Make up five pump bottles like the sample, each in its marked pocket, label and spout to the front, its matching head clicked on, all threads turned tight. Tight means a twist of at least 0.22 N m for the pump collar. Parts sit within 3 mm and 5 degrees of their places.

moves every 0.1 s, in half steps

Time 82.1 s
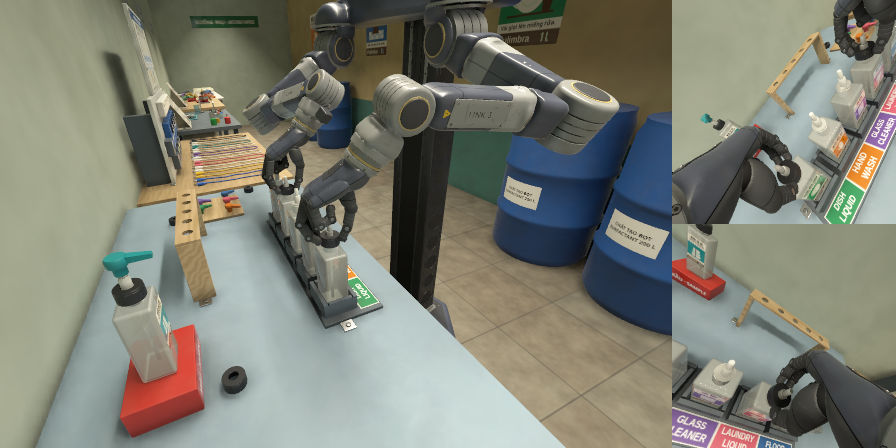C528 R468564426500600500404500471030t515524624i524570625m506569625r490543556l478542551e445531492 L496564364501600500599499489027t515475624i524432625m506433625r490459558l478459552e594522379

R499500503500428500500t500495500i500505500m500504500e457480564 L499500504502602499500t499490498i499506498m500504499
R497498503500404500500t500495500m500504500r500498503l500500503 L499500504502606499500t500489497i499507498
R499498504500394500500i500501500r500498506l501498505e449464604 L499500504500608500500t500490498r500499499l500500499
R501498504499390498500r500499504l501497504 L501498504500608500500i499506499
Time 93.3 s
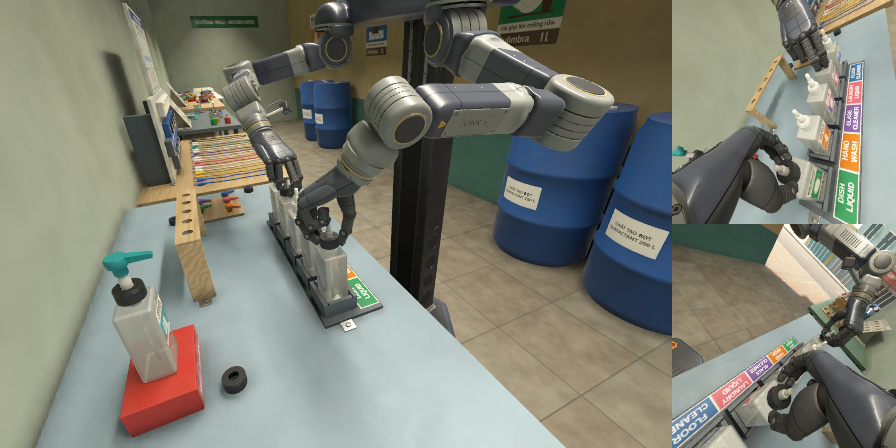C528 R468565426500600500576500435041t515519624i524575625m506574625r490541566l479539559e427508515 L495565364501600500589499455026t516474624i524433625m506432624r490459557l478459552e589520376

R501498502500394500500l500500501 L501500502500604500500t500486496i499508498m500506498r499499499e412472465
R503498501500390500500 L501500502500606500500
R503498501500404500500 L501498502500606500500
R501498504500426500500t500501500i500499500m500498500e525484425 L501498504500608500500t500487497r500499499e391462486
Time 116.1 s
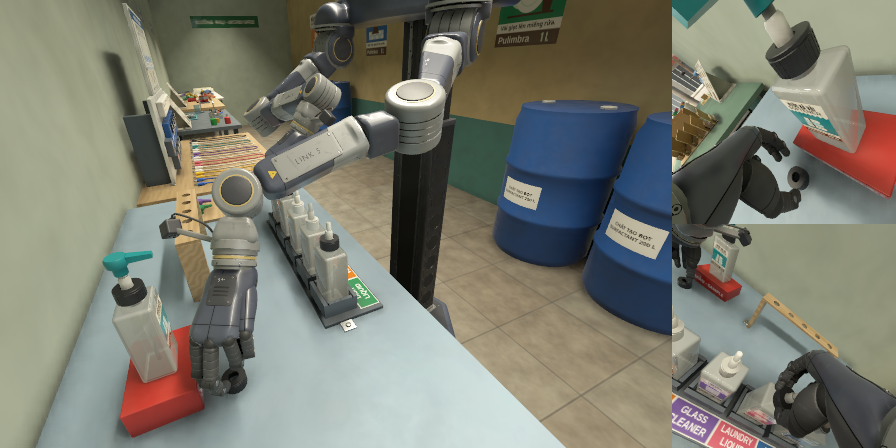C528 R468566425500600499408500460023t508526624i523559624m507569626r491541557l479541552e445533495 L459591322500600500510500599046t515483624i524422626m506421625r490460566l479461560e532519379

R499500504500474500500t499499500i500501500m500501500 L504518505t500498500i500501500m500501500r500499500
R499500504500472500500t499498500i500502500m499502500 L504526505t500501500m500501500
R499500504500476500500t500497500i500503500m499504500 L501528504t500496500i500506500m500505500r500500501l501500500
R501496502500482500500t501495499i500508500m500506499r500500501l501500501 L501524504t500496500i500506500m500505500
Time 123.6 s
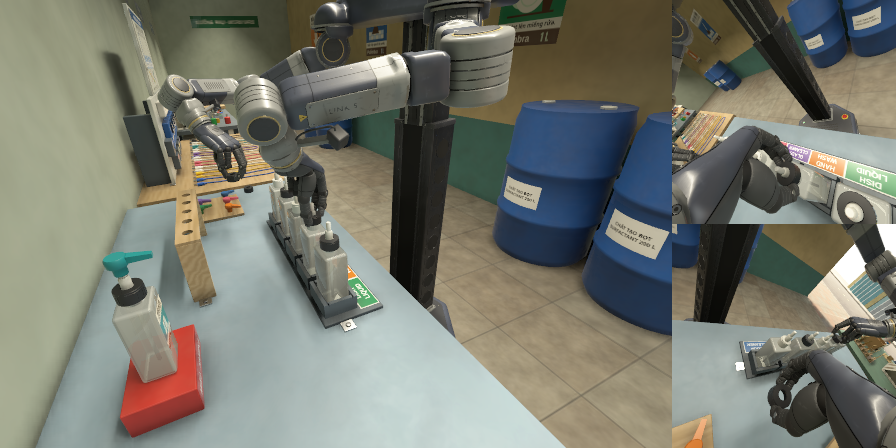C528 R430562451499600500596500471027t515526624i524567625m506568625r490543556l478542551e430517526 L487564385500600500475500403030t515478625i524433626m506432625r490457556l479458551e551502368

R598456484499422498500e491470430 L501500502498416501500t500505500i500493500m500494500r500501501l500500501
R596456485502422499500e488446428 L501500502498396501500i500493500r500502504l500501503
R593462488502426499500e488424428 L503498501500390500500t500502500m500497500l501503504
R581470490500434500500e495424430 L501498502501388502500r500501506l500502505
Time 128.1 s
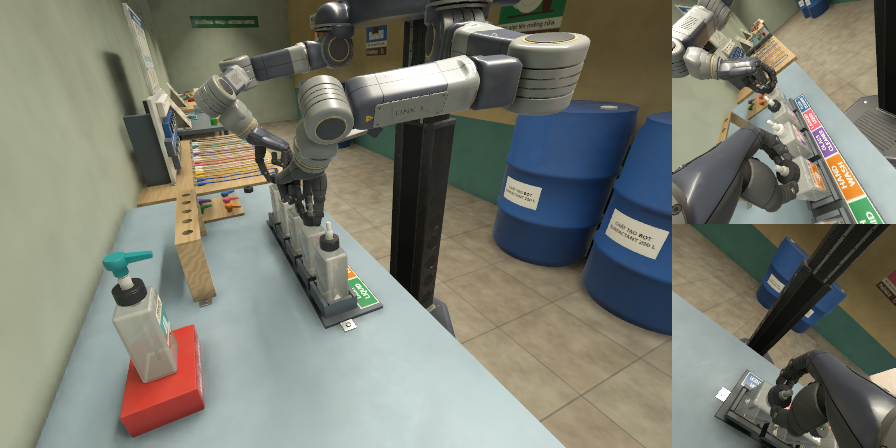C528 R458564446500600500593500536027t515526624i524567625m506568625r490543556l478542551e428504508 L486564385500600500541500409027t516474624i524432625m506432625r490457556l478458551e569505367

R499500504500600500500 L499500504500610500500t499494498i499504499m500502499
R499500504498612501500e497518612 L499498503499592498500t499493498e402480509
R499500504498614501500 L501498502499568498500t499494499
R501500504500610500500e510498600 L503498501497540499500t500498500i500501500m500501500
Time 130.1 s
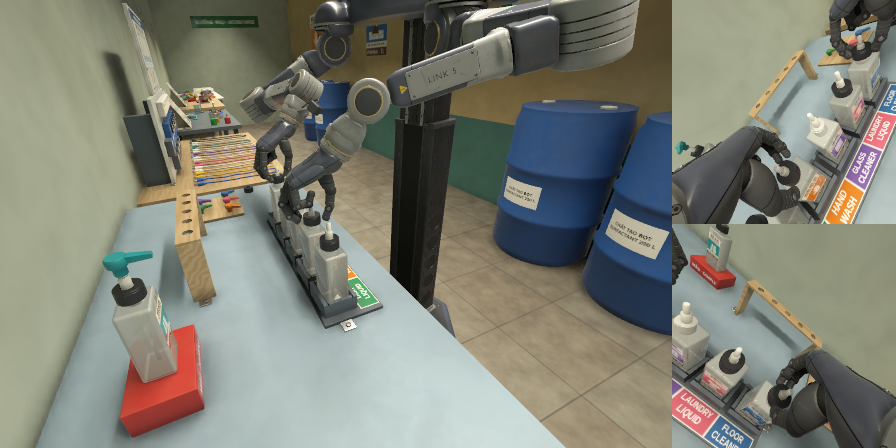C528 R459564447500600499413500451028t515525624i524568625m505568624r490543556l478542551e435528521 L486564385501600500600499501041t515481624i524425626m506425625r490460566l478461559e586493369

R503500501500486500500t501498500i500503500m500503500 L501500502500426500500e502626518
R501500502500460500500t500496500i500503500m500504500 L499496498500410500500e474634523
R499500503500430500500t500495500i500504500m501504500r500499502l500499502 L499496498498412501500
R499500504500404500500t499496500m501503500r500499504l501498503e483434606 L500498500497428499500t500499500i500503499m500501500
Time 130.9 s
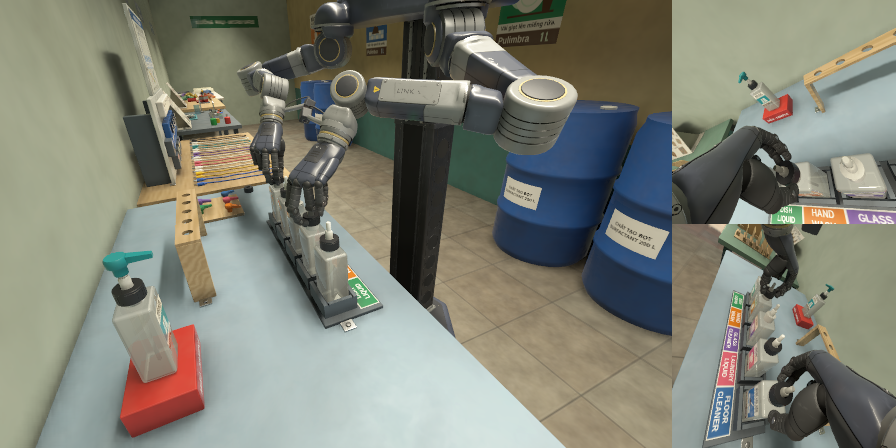C528 R459565447500600502488502401040t515519624i524574625m506574625r490540563l478539556e430506545 L486564385500600500567500574032t515477624i524430625m506429625r490460566l478461560e576520373

R500496500497428499500r500500502 L504500499499508498500i500501500m500501500
R498498501497430499500r500500502l501500502 L503500501500522500500t500490498i499504499m500504499r500500497l501500498
R499498498497430499500 L501500502500536500500t501484496i499507499m499506498
R501498497497422499500l500500502e499544469 L501500502500556500500m500507498r500500497l501500497e542462495
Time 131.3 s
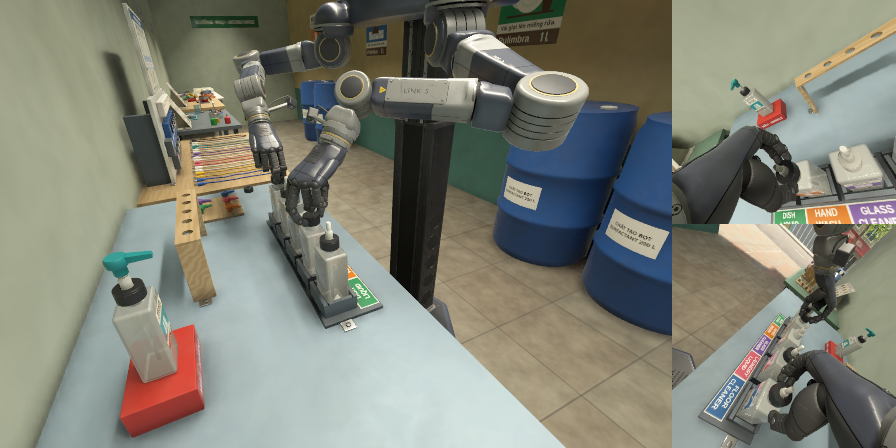C528 R458564447500600501540501409040t515519624i524575625m506574625r490541565l479539558e428500543 L486564385500600500575500566027t516474624i523432625m506431625r490460564l479461558e580518373

R502498499500408500500l500500501 L503500501502580499500t500485496i499509498m500509497r500500497
R503500501500402500500 L503502501502588499500l501500497e538422488
R502498499500404500500 L502500499501580502500i499508498m500508498r500500497
R502500499500406500500e493500410 L502500499501572502500t500486496i499507498m500507498r500500497l500500498
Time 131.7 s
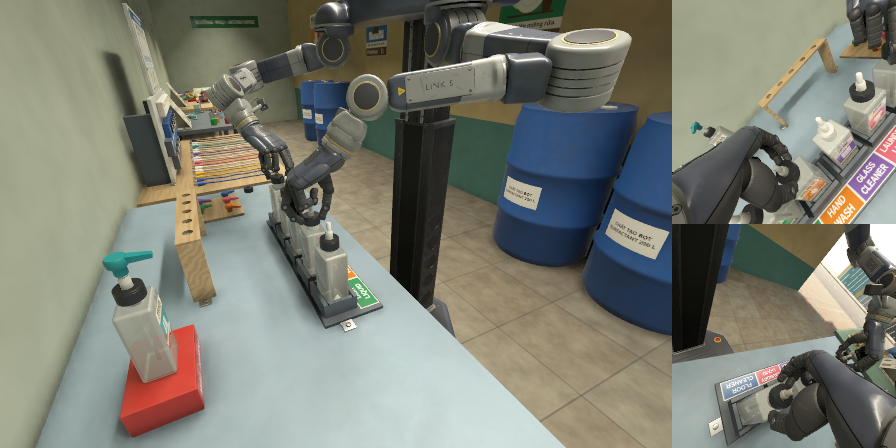C528 R458564447500600500589500454040t515519624i524575625m506574625r490541566l478539559e427507529 L486564385501600500599499515026t516474624i523433625m506432624r490460561l479461555e588503370

R503500501500408500500 L500500500502570499500t500487497i499506499l500500498
R501498502500408500500e503486407 L501500502500572500500m500506499r500499497l500499498
R501498502500416500500 L501500502501578502500t499488497e471544501
R503500501501430502500 L501500504502590499500t499489497m500505498l500499499
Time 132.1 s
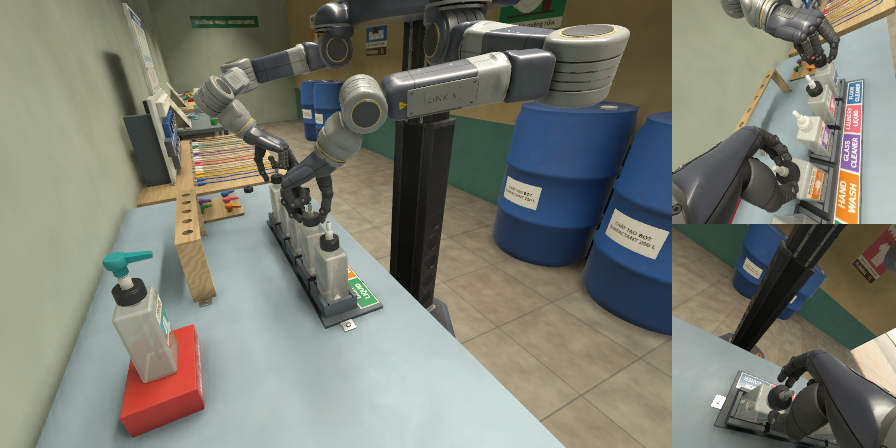C528 R459564446501600500596499528040t515519624i524575625m506574625r490541566l478539559e427505510 L486564385500600499590499456026t516474624i523433625m506432625r490459557l479460552e585505370

R501500502501448502500t500504500i500495500m500496500 L501500504502600499500t499491498i500504499m500504499r499499499l500499499
R501500502500470500500 L501500504500608500500t498492498e404508488
R499500503500488500500t500504500i500495500 L501500504500612500500i500503499m500503499r500499499l500499499
Rt500503500i500496500m500496500 L499500504499612498500r500498499e384484496
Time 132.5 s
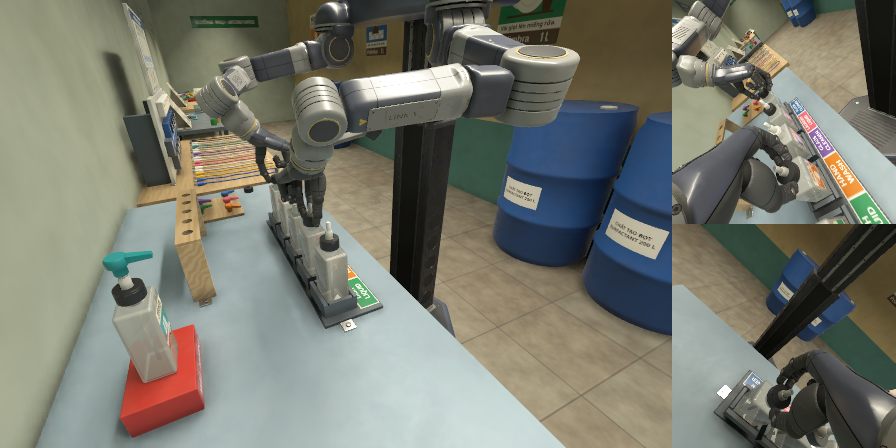C528 R459564446501600500586499552032t515523624i524570625m506570625r490541566l478539559e429504503 L486564385500600500533500406027t515474624i524433625m506432625r490458556l478459551e567508368

Rt500503500m500497501 L499500504499604498500
Rm500499500 L501500504499582498500t499491498i499504499m500504499e414480508
Rt501509498i499496499m500498499r500500498l501500498 L503500503499556498500t499494499i499503499m500503499
Rt501515496i499493498m500494497r500500497 L503500501497532499500t500499500i500501500m500501500r500501500
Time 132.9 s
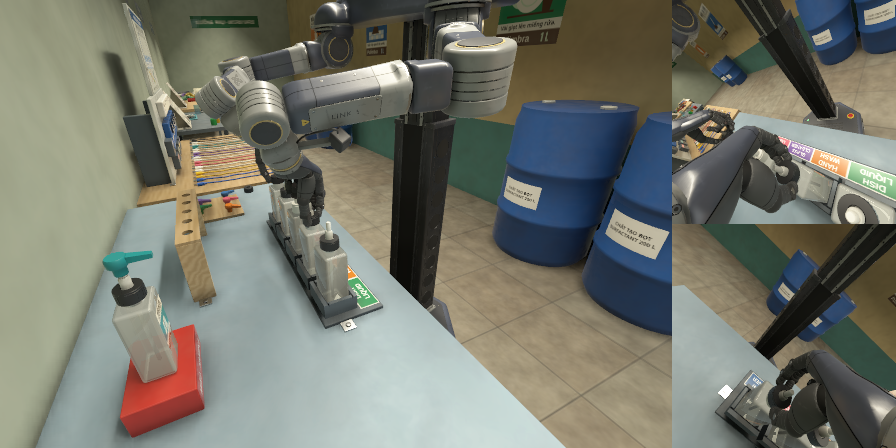C528 R458564446501600500586499552029t515525624i524568625m506569625r490541565l479539559e429504503 L486564385500600501473501404027t515474624i524433625m506431625r490457556l478458551e550505369

Rt501515496l501500497 L503500501497514499500t500501500i500499500m500499500
Rt501515496i499491498m500492498r500500497 Lt500502500i500497500m500497500
Rr500500497l501500498 Lt500503500i500496500m500496500
Rl500500498 Lt500505500i500495500m500495500r500500501l500501501
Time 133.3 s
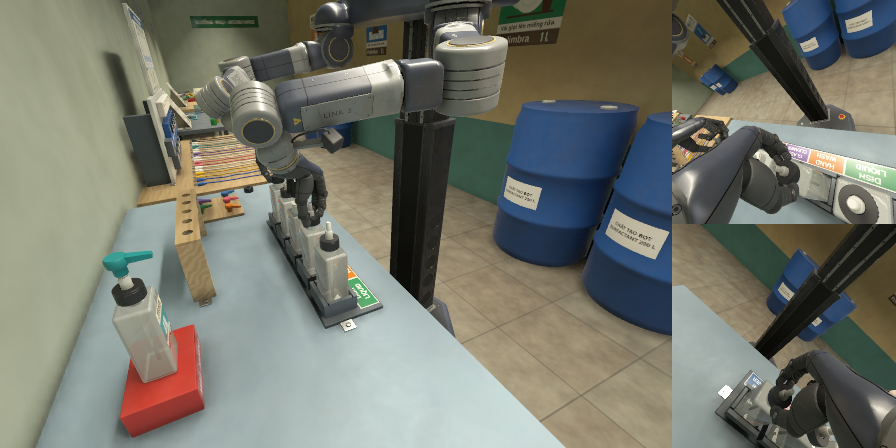C528 R459564446501600500586499552026t515526624i524567625m506568625r490541562l479539556e429504503 L486565385500600500467500406033t516477624i524430625m506429625r490458556l478458551e548504369

Ri499492498r500500497l500500498 Lm500497500r500501502
Lr500501506l501502505
R501500504498508501500t501513497i499494498m500494498r500501497l500501498 L501498502500492500500i500499500r500501504l501501504
R501500504500530500500t501512497l500501498e494502523 L501498502500470500500l501502504
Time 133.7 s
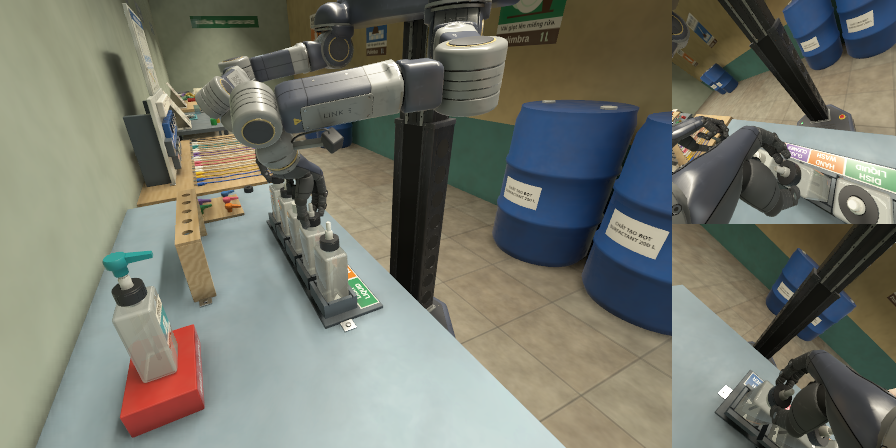C528 R459564446500600500587500549026t515526624i524566625m506568625r490541559l479540553e428504504 L486565385501600500469500405040t516481624i524426625m506426625r490459561l479460555e548504369

R501500502500556500500t501511498m500495498r500501498 L501498504500444500500t499500500r500500502l501501503
R503500501500584500500l500501499e491514578 L503498503498416501500e581516492
R503500503500604500500t502512497i499494499r500501499l500501499 L503500501498396501500r500500502l500500502e601514496
R501500504500612500500 L503500501501388502500r500500502
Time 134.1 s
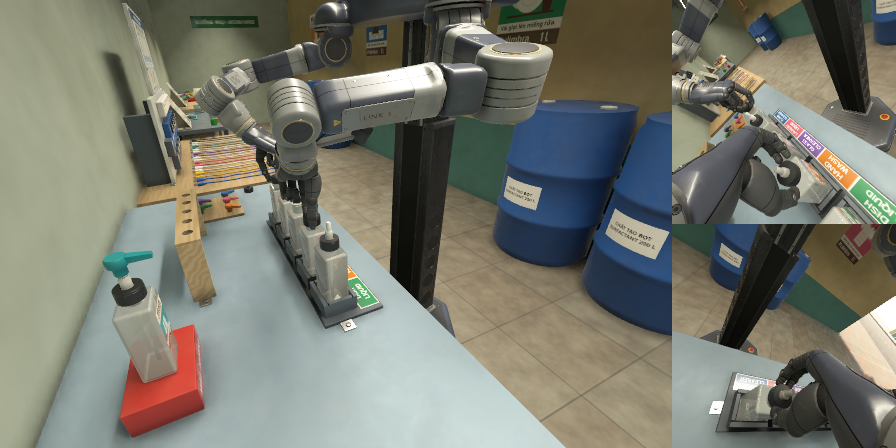C528 R459564446500600500600500493027t514525624i524566625m506568625r490542557l478541551e426506520 L486565385501600499526499404040t515481624i524426625m506426625r490459563l479462558e564507368

R501500502500610500500e505506605 L501498502501388502500r500500502l500500501e604508510
R500500500500606500500 L501498502501394502500r500500502l500499501
R500500500498602501500t502511498i499495499r499501499e509478577 L500498500499400503500e570478510
R501500502498590501500 L500498500498412501500
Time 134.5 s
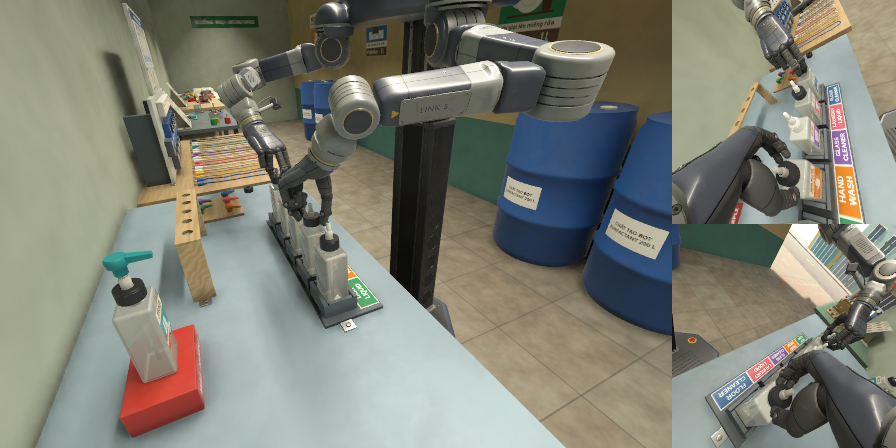C528 R459564446500600500565500424027t515526624i524567625m506568625r490542556l478541551e428505540 L486565385501600500587499452040t515481624i524426625m506426625r490459565l479461559e584507370

R501500502500580500500t502510498e504474534 L501498502500422500500
R501500502500576500500m500495499e512518526 L501500504501426502500e520518511
R503500501500574500500t502509498i499496499m500496499e524574522 L501500504501428502500e513578523
R501500502500578500500t502508498e531604507 L501498502500422500500e496598528
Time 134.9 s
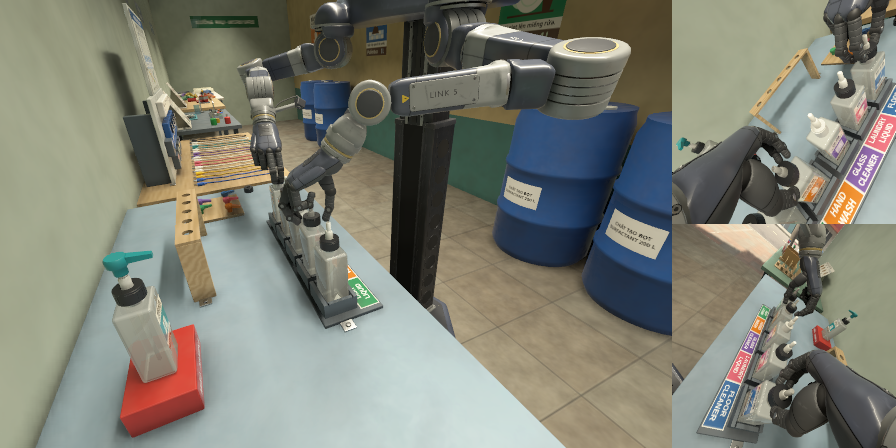C528 R459564446500600500513500401027t515526624i524567625m506568625r490543556l478541551e431509547 L486565385500600501600500506040t515481624i524426625m506426625r490459566l479461559e589510372

R499502503500588500500 L500498500497412499500
R498502501501598502500 L500498500498408501500
R498500501503606501500 L499498498498422501500
R500500500503606501500t503511498i499495499m500495499 L501500497499442498500t500495500i500504500m500505500
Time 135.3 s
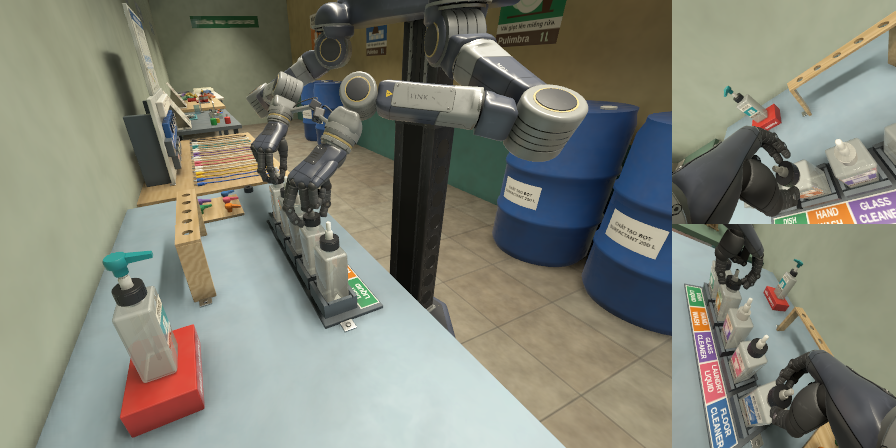C528 R459564446501600500454500411027t515525624i524567625m506568625r490543556l478541551e437528538 L486564385499600500581500558040t515481624i524426625m506426625r490459566l479461559e581525376

R501500502501586502500 L503502501499466498500
R503500503501560502500t502507499i499496499m500496499 L503500501499486498500t500495500i500504500m500505500
R503500503503534501500t500501500i500499500m500499500 L503498503499500498500t501500500i500499500m500501500
R501502504503508501500t499499500i500501500m500501500 L503500503499512498500t501495499i500502500m500502499
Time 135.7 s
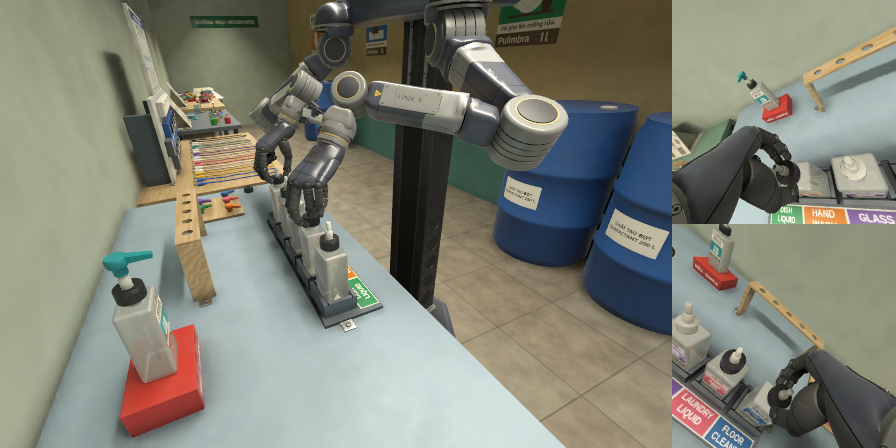C528 R459564446500600499413500451028t515525624i524567625m507568625r490543556l478541551e441537523 L486564385500600500568500574031t515476624i524430625m506431625r490459566l479461559e576527376

R501500504503478501500t500498500i500503500m500503500e488484521 L503500501500532500500t501489497i499505499m500505498r500500497l500500497
R501500502502448499500t500497500i500504500m500504500 L501500502500552500500t500492498i499504499m500504499l501500497
R501500502500422500500t500496500i500506500m500505500r500500501l500500501e479454586 L501500504500574500500i500503499m500504499r500500497
R501500502500406500500t500496500r500498504l500500503 L501500504500588500500t499492499i500504500m500505499r500500497l501499498
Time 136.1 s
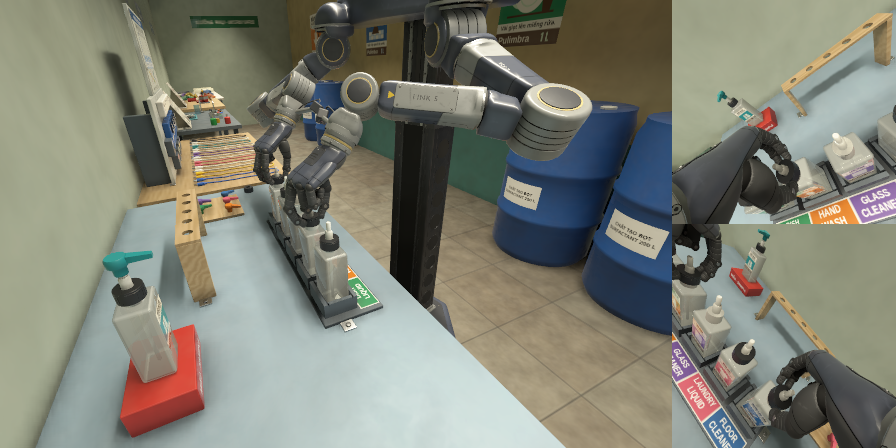C528 R459565446500600500428500430034t515522624i524571626m507572625r490543556l478541551e437531533 L486565385501600500586499551027t516474624i523431625m506431625r490459563l479461557e585521375

R501500504500400500500r500499503l500499503 L503500501500586500500t499490498i500505499m500506498l500500498
R501500504499402498500t500499500r500498506l501498505 L500500500503582501500t500487497i499506499m500507498r500500497l500500498
R501498502499408498500r500500504l501499503 L500500500503580501500t500485496r500500497l500500498
R500498500497414499500r500500504l500500503 L500498500501580502500l500499498
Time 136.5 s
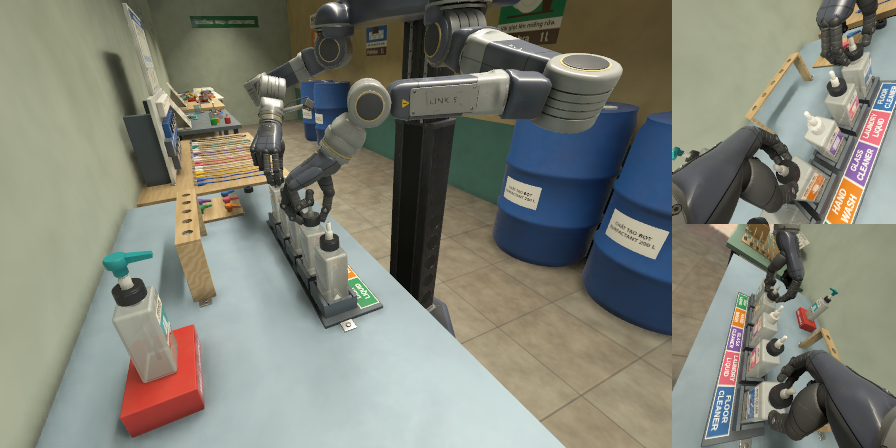C528 R459565447500600501492501400041t515519624i524574626m507574625r490541562l478540556e433515546 L486565385501600500600499490026t516474624i524432625m506432625r490459560l479460554e588512373

R498498501497418499500r500500502l500500502 L501498502501584502500t500484496i499507499m500508498r500499498l500499498
R500498500497420499500r500500502 L501500504500590500500l500499498
R502496499497416499500 L501500504500596500500t499486496i499507498r499499498e426502485
R502498499499406498500r500500501l501500501 L501500504502600499500t499488497i499506498m500507498l500499499
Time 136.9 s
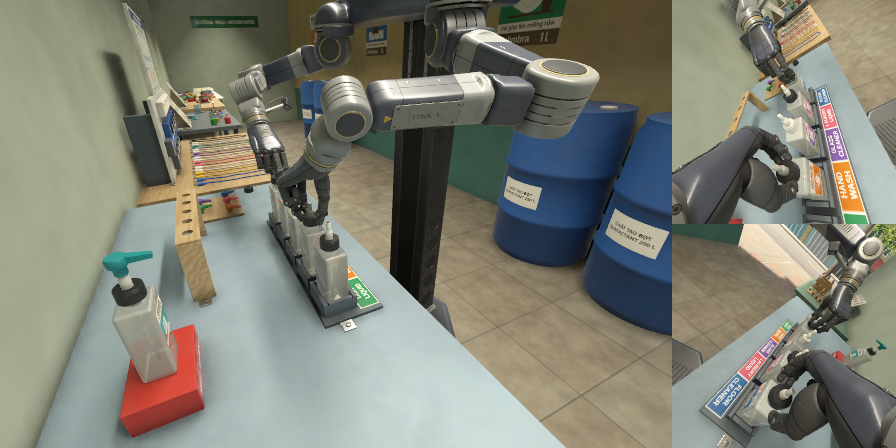C528 R459565447500600501551501414041t515519624i524574626m507574625r490541565l478540558e430510542 L486565385501600499574499433026t516473624i524432625m506432625r490459557l478459552e577513370

R501498502499398498500r500499501 L501500502500604500500t499490498i500505499m500505499r499499499e397482486
R503500501499392498500 L501500502500610500500t499491498i500504499m500506498r500498499
R503500501500390500500l500499501e490486392 L501500502500604500500e391472500
R503498501500388500500 L501500504500584500500m500505498
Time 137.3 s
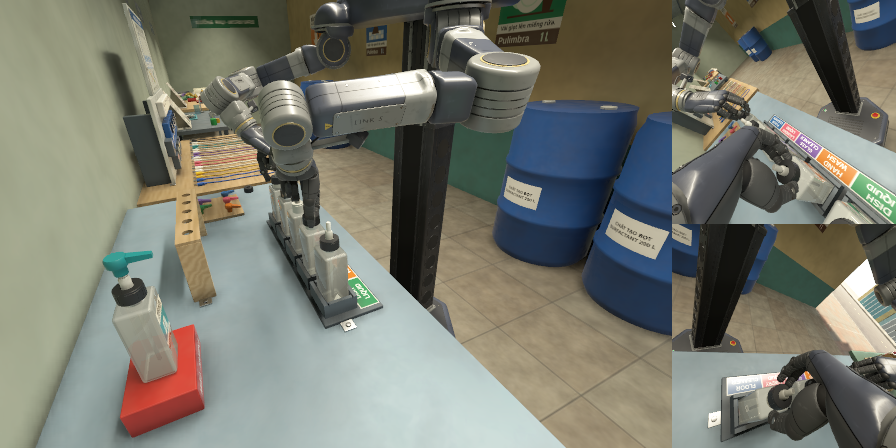C528 R459565446501600500599499484041t515519624i524574626m507574625r490540566l479539559e427510523 L486565385500600501496501400026t516474624i524432625m506432625r490457556l478458551e556509369

R503498501500396500500e504476392 L503500503499560498500t499494499i499502500m500503499
R503498501501416502500 L504500501497534499500t500499500i500501500m500501500r500501500
R501498502499440503500t500505500i500494500m500495500 L504500501497514499500t500501500i500499500m500499500
R501500504500468500500 Lt500502500i500498500m500498500
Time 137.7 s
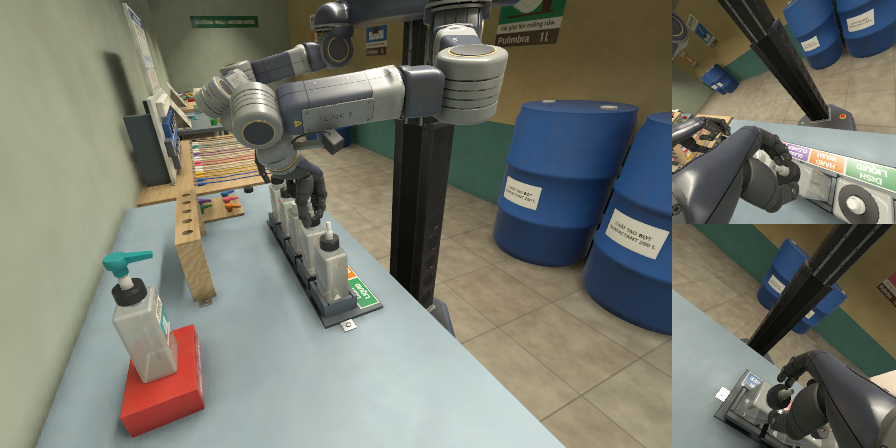C528 R459564446501600500589500546038t515520624i524573626m506573625r490540566l478539560e429506505 L486565385500600500467500406029t516475624i524431625m506432625r490457556l478458551e548507369

R501500504500486500500t500505500i500494500m500495500 Lt500503500i500496500m500496500
Rt500501500i500499500m500499500 L499498503500500500500t500504500i500495500m500494500r500500501l500500501
R501500502t500506499i499497499m500497499l501500499 Lt499504500r500501504l501502503
Rt501511497i499494498m500495498r500500497l501500497 Lm500498500l501503504
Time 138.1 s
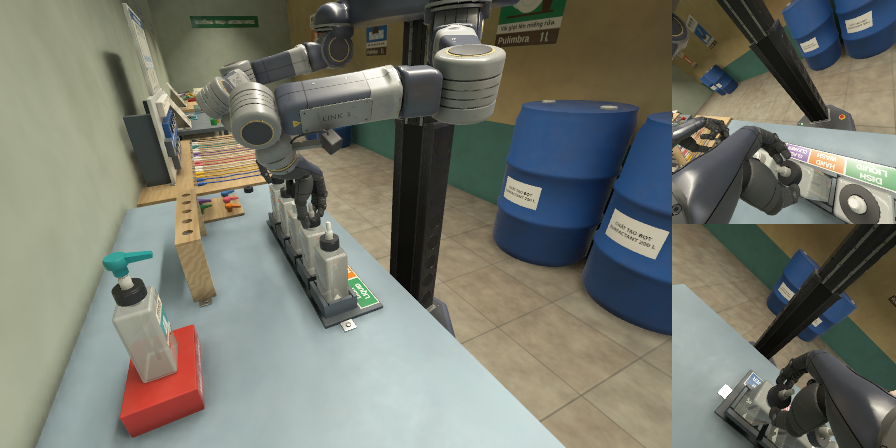C528 R459564446501600500585500552030t515524624i524568625m506569625r490540566l479539560e429506504 L486565385500600500466500406038t516479624i524426625m506426625r490458557l478459552e548507370

Rt501509498i499495499m500496499 Lr500502506l501503504
R503498501501508502500t501510498i499494499m500496499r500500497l501500497 L503500501500494500500r500501505l500501504
R501498502501528502500r500500497l501501497e495500518 L503500501500474500500r500501504
R501500502500552500500t501511497i499493498m499494498 L503498501498448501500l500499503
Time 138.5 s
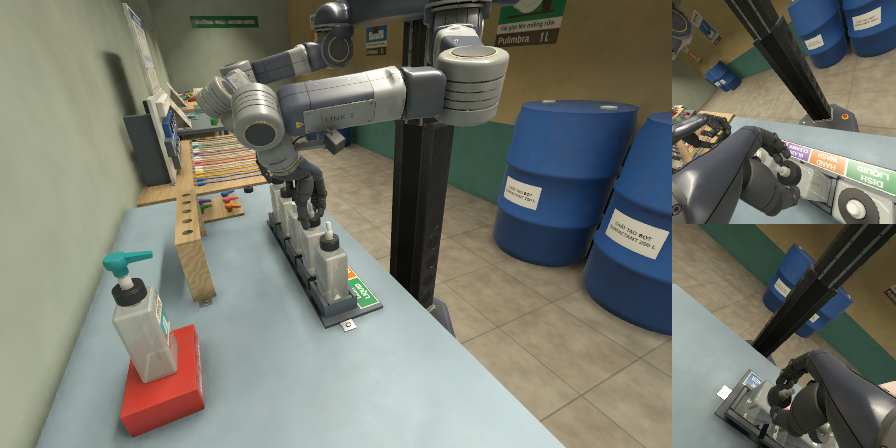C528 R459565446500600500590500544027t515526624i524567625m507568625r490540562l479539556e429507506 L486565385501600500475501403040t515481624i524426625m506426625r490460564l478461557e550508369

R501500504500580500500r500500497l500500498e492516574 L503498503498418501500r500500502e577518493
R503500503500600500500t502511498r500501497l500500498 L501498504500398500500
R501500502498608501500t502513498l500500498e502518606 L501498502501392502500e602520504
R501500502498610501500t503516496i499492498m500494498r500501498l500501498 L501498502499392503500
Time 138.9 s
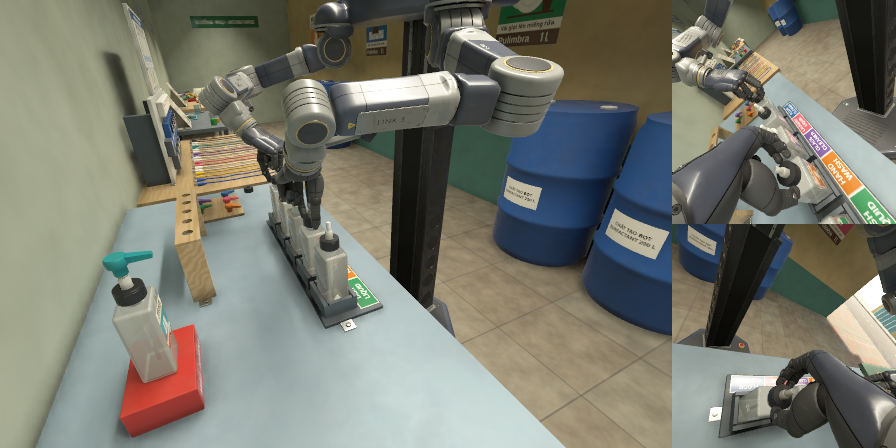C528 R459565446500600500597500476027t514525624i524567625m506567624r490541559l479540553e427510525 L486565385501600500543499410040t515481624i524426625m506426625r490460566l478461559e569512369

R501500502500610500500t503515496r500501498e512504599 L503498501500392500500e593506515
R501500502499606498500t502513497i499493499m500495499l500501499 L501498502501396502500
R501500502497594499500t502512497i499494499r500501499l500501499e511484562 L501500502501406502500
R503500501500584500500t502511498r500501499l500501499e509492543 L501500504500416500500e538508513
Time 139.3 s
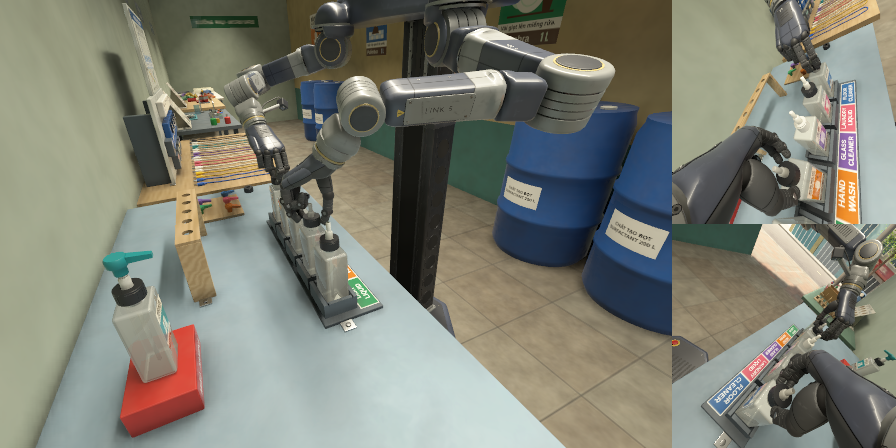C528 R459565446500600500553500415027t514526624i524567625m506567625r490542557l478541551e430509543 L486565385501600500593499464040t515481624i524426625m506426625r490460566l478461559e586512372

R503500501500582500500t502509498i499495499m500496499e524546530 L501500502500420500500e518554526
R501500502500586500500t502508499r499501499e534580517 L501500502500418500500e502592539
R501500502500590500500t502507499i500496499m500497499 L500498500498412501500
R500500500500592500500t502506499m500498499r500501500l500500501 L500498500498408501500
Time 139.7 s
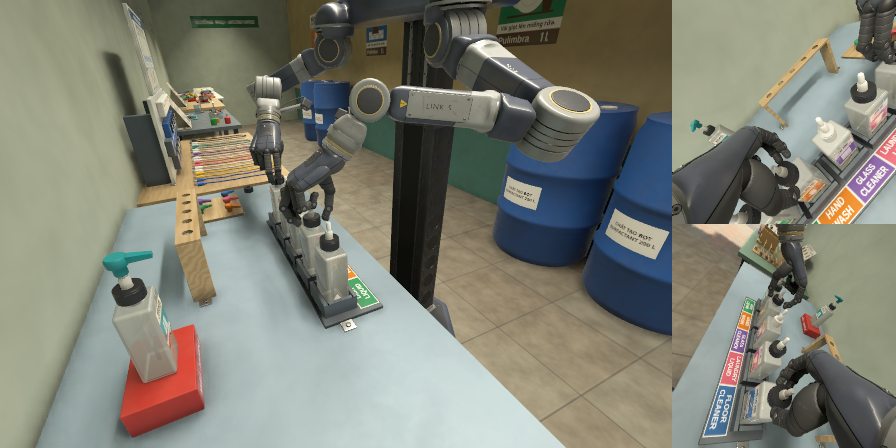C528 R459565446501600500492500400027t514525624i524567625m506567625r490543556l478541551e436521547 L486565385500600501597500525040t515481624i524426625m506426625r490460566l478461559e588526379

R500502500502598499500t502505499i500497499r500500502 L500498500498414501500
R498502501503604501500t502504499i499498500m500499500l501499502 L502500499499428498500
R501500502503600501500r500499503l501499502 L502502499499448498500t500495500i500505500m500505500
R503500501501580502500t502506499i499497500m500498500e520540410 L503502501499472498500
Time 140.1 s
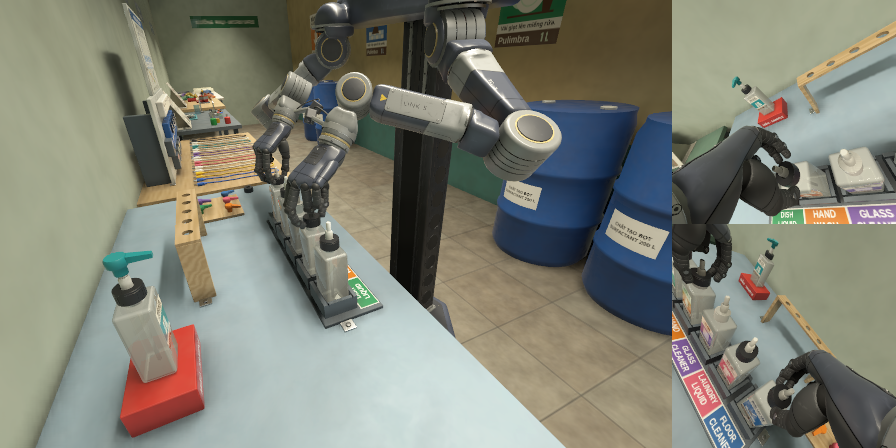C528 R459565446501600499434500425028t514525624i524567626m506568625r490542558l478541552e441536531 L486565385499600501573500568040t515481624i524426625m506426625r490460566l478461559e578534381

R503502503503554501500t501503499i500498499m500499499r500500501 L503500503499490498500i500505500m500505500
R501502504503528501500t500501500i500500499r500501499l500501499 L503500503499500498500t500499500i500501500m500501500
R501500504503502501500t500498500i500501500m500501500 L501500504499516498500t500494499i499503499m500503499r500500499
R501500504503472501500t500497500i500503500m500503500 L501500502500536500500t500488498i499505499m500505498r500500497l501500497
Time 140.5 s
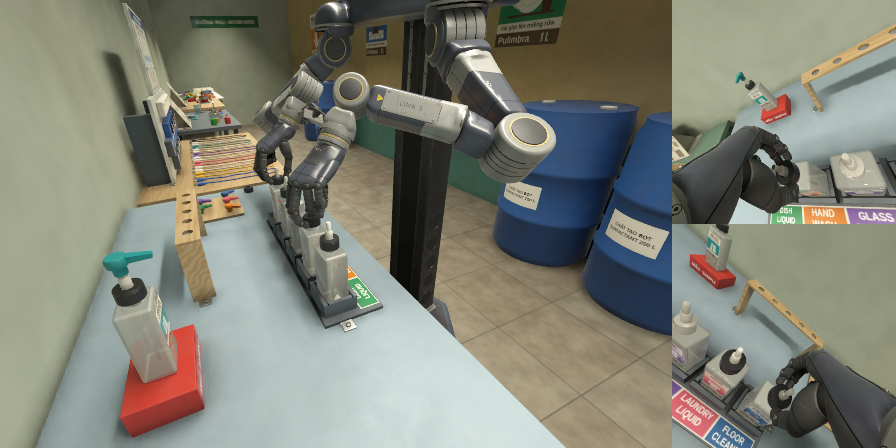C528 R459565446500600499413500450030t514524624i524568625m506568625r490543558l478541553e443539523 L486565385500600500570500571030t516476624i524432625m506431625r490460566l478461559e577534381

R501500502502442499500t500496500i500504500m500504500r500500499e480470563 L501500502500558500500t500493499i499503500m500503499
R501500502500414500500t500496500i500506500m500505500r500499501l500499501 L503500503500582500500t499493499i500503500m500504499r500500497
R501500504500398500500t501497500r500498503 L503500503500594500500t499492498i500504499m500505499r500500497l501500498
R501500504500396500500r500499503l501498503e473422582 L501500502500594500500t499491498l500500498
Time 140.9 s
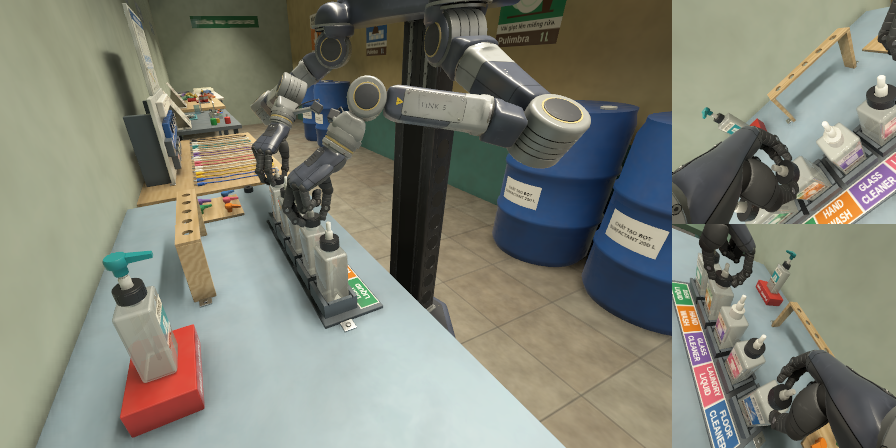C528 R459565446500600501455501411040t514519624i524574625m506573625r490541559l478541553e439530540 L486565385501600500597499523027t516474624i524433625m506432625r490460562l479461556e588526379

R501498502499400498500l501498503 L500500500503588501500t500489497i499506498m500507498r500500497l500500498
R500498500497410499500r500500502l501498503 L500500500503584501500t500488497i499506499l500500498
R500498500497416499500r500500502l501499502 L500500500501584502500t499489497r500499497l500499498
R500498500499416498500r500500502l500500502 L501498502501586502500
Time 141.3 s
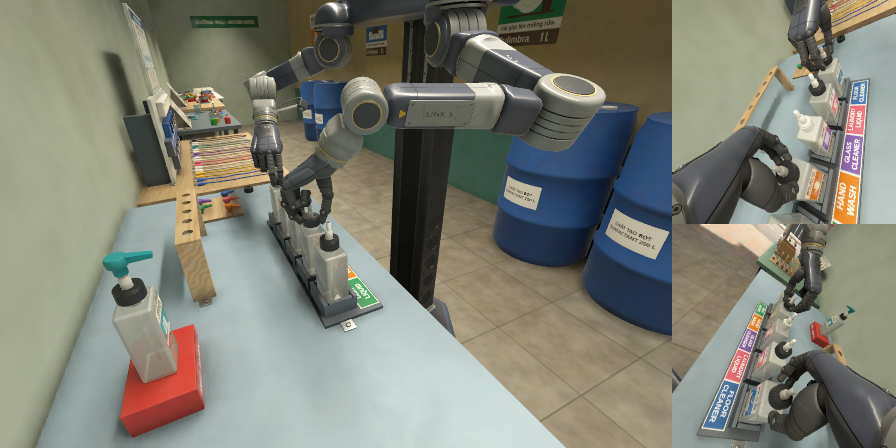C528 R459565446499600501522501403041t515519624i524575626m506574625r490541562l479538557e433514546 L486565385501600500592499460026t516474624i524433625m506432625r490460559l479460553e585519375

R500496500499416498500r500500502 L501500502502590499500t499490498i500504499m500505499l500499498
R501498502497408499500r500500502l500500501 L501500502500598500500t499491498r499499499
R503500501499398498500r500500502l500500501 L501500502500604500500l500499499e404474480
R503498501499392498500 L501500504500608500500t499492499m500504499r500499499l500499499
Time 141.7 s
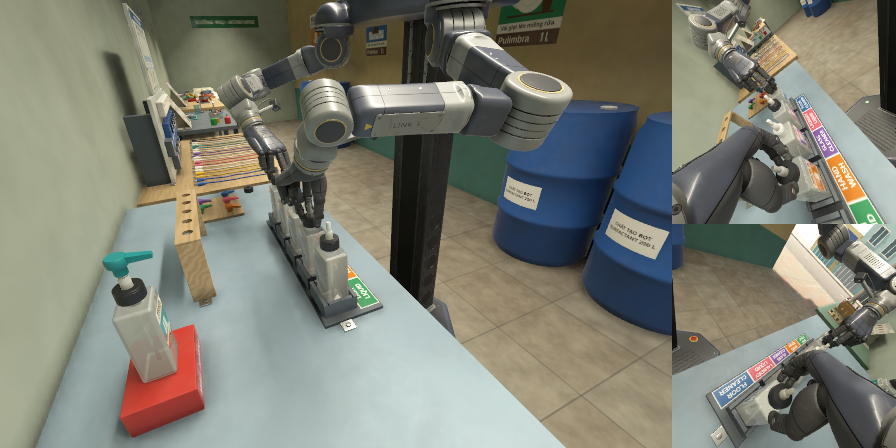C528 R459565446500600500579500439041t515519624i524575626m506574625r490541565l479538558e429513536 L486565385500600500543500410027t516475624i524434625m506432625r490459557l478459552e569516371

R503498501500392500500r500499501l500501501 L501500502500608500500t499493499i499503500r500498499e391466492
R503500501500390500500r500499501 L501500502500592500500i499502500m500503499r500499500
R503498501500390500500e500476387 L503500503499570498500t499494499l500500501
R503498501500406500500 L505500503497546499500t499497499i500501499m500501499
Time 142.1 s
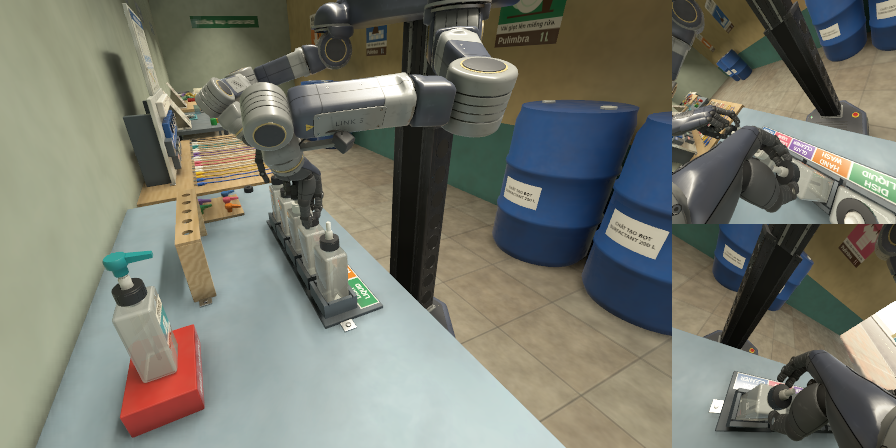C528 R459565446501600500599499516041t515519624i524575626m506574625r490540566l478539559e428510514 L486565385500600501477501403027t516475625i524433626m506432625r490457557l478458551e551511370

R503498501501430502500t500502500i500498500m500499500 L503500501497524499500t500501500i501500500m500499500l501500500
R501500504501456502500t500505500i500494500m500496500e506486458 L503500501t500502500i500498500m500498500l500500499
R501500502500478500500 Lt500503500i500497500m500497500
R501500502500492500500t500504500i500495500m500496500 L501500502500500500500t500504500i500496500m500496500
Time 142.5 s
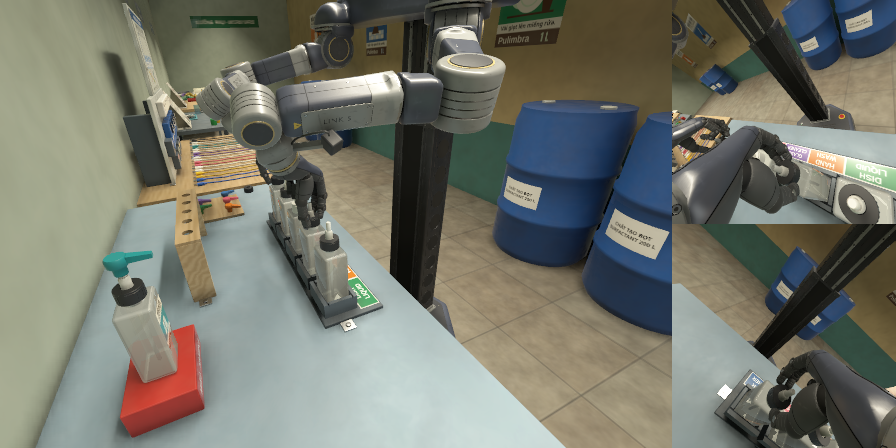C528 R459565446501600500586499551033t515522624i524570626m506571625r490540566l478539559e429507504 L486565385500600500467500406032t516477625i524431625m506430625r490458557l478458551e548510370

Rt500504500m500496500 Lt500505500i500495500m500495500r500502502l500500501
Rt500504499i499497499m500498499r500500499 Lt499503500i500496500r500502504l501502505
Rt501510498i499494499m500497499r500500497l501500498 Ll501501504
Rt501511497i499494498m500497498 Ll501503504
